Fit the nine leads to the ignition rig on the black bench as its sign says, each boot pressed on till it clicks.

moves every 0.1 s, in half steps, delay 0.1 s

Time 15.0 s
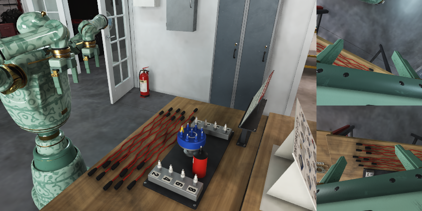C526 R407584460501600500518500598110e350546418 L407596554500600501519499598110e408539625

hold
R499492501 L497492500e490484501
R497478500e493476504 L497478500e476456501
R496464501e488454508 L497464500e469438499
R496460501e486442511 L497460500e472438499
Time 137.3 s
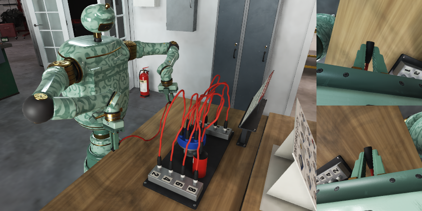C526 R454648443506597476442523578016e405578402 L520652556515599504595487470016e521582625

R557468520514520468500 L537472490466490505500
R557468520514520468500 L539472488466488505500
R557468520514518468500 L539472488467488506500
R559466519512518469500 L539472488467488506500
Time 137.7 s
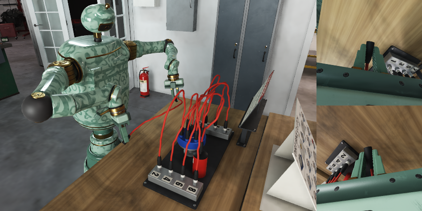C526 R467641447525596484459525588016e406578402 L528647554511598481597485481016e513581636

R558466517512518469500 L539472488467490506500
R558466517515520469500 L539472488467490506500
R562466519514520468500 L539474485467488506500
R567468524514520468500 L537478478469488505500
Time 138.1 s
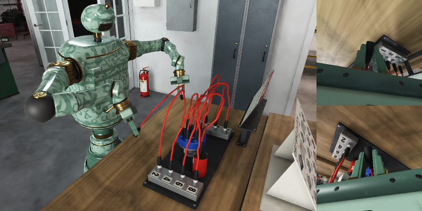C526 R479634451543590489477523595016e408578403 L536641551509591460599487492016e508580641

R576474533514518468500 L536486466467488506500
R584480542514518468500 L535496453467490506500
R592486551512518469500 L533506436469490505500
R596490558512518472500 L529516426470490503500
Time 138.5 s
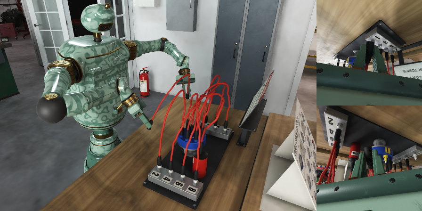C526 R495629458560579490495517598016e421582406 L544639543509581441600491503016e510582639

R600494559512516472500 L525522419472490505500
R599498555512516472500 L522524416472490505500e538526447
R592506534511516473500 L518522414473490504500
R583514512509514475500 L513520418474490505500
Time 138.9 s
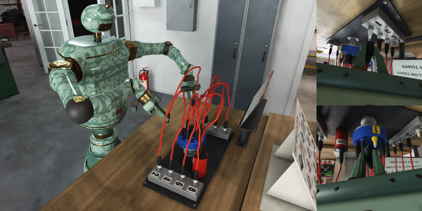C526 R516628469573567488510507599016e438589416 L549644526511567427599496511016e518587629

R562516499508510479500 L507518435480492505500
R543512495505508485500 L505512453486496502500
R521506496 L501506475
R506502497500502497500 L499502493497500500500
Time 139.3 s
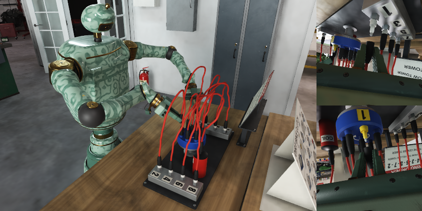C526 R528631469580558485518500598016e441595420 L552647514513558420599500516016e521592622

hold
hold
hold
R500500500
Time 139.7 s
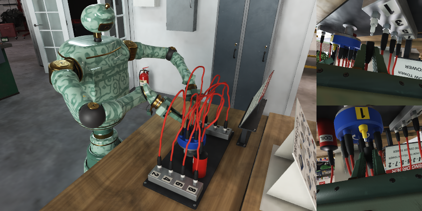C526 R528631469580558485518500598016e441595420 L552647514513557419599500516016e521592622

hold
R500502500 L499502499
R499508499e499498499 L497510497
R499514499e499500499 L499516499
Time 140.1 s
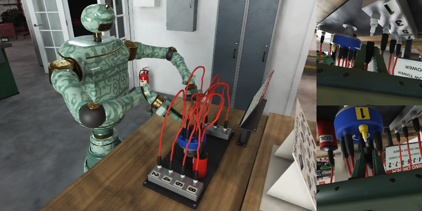C526 R528632469580558485518500598016e441596420 L551648514513557419599500516016e521592622

R499518499 L500520500
R499522501 L499522501
R499522501 L497522500
R497524500 L499524499
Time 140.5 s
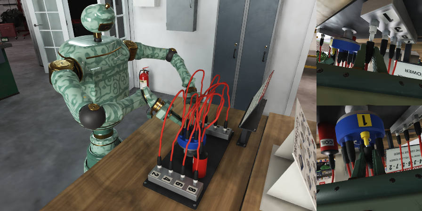C526 R528636469580558485518500598016e440598420 L551653514513557419599500516016e521595621

R497526500500500503500 L500526500503498500500
R500530500501500504500 L500532500506498500500
R503534500503500506500 L500534497
R501534501503500506500 L500534497504502502500
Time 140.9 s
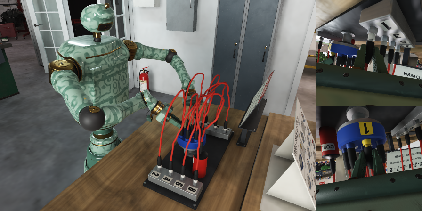C526 R528639469580558485519500598016e440600421 L551656514515558420598499517016e521596620

R503542500503498509500 L500542497507502504500
R503546500 L500546497510502505500
R503540500 L500540497
R503532500 L500532497507502502500
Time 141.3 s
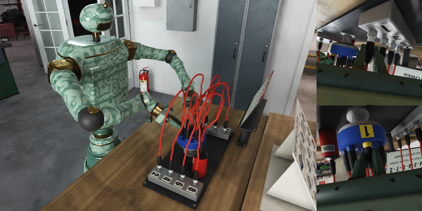C526 R528640469581557485518500598016e439601421 L551657514515557419599499517016e521597619

R501516501501500507500e506494500 L500516497504502502500
R501504501501500504500 L500504497503502503500
R501496501500500503500 L500496497501500501500
R501492501 L500494497500500500500
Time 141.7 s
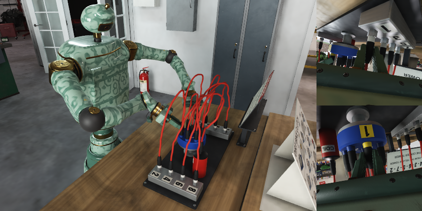C526 R528640469580557485518500598016e440600420 L551657514514558419599500517016e521597620

R501492501500500500500 L500492497
hold
hold
hold
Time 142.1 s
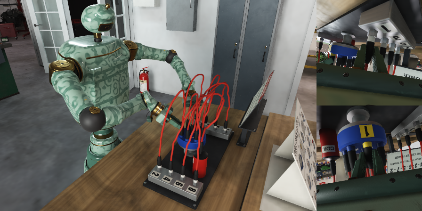C526 R528640469580558485518500598016e440600420 L551657514514558420599500517016e521596620

hold
hold
R501492501500500497510 L500494497497500500510
R501492501500500497508 L499494499497500500508
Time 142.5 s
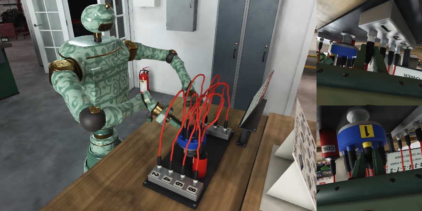C526 R528640469580558485518500598026e440600420 L551656513514557419599500516026e521596620

L499498501
hold
R493498501 L500496506
R476486504 L495486524
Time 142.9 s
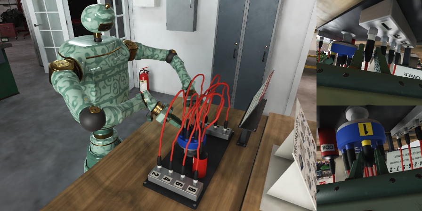C526 R528639469581557485518500598024e440600420 L551656514514557419599500517024e521596620

R455472507500500500540 L490472545500500500540
R437462510500500500540e477484478 L488462563500500500540
R429458507500500500540 L491460575500500500540
R426460501500500500540 L495462579500500500540
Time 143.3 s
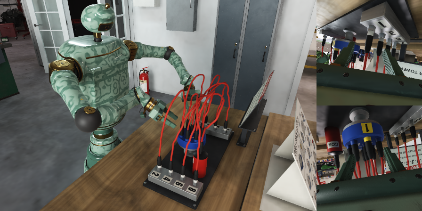C526 R516632471581557485518500598079e435597416 L550649526514557419599500517079e515591631

R431470497499500501531 L498470574500500500531
R445478497 L500476558
R462484498 L499484540
R482492498 L499492520
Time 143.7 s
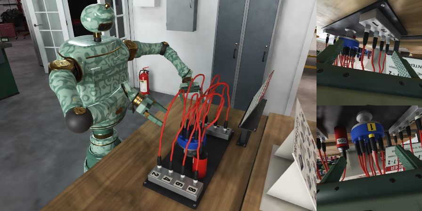C526 R505627470581557485518500598110e429596413 L549644538514557419599500517110e508586641

hold
hold
hold
hold
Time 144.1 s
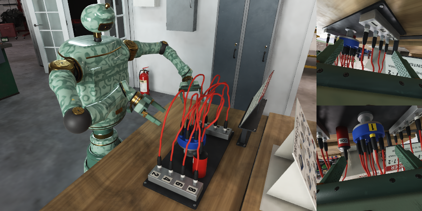C526 R504627470580558485518501598110e429596413 L550644539514557419599500517110e507586641

hold
hold
hold
hold
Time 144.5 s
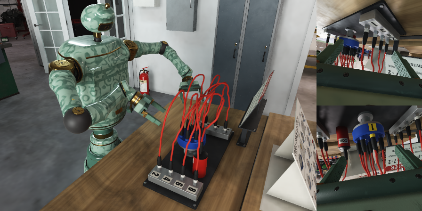C526 R504627470580558485518501598110e429596413 L550644539514557419599500517110e507586641

hold
hold
hold
hold
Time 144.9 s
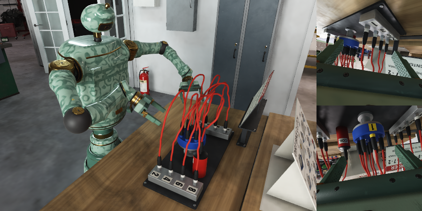C526 R504627470580558485518501598110e429596413 L550644539514557419599500517110e507586641

done
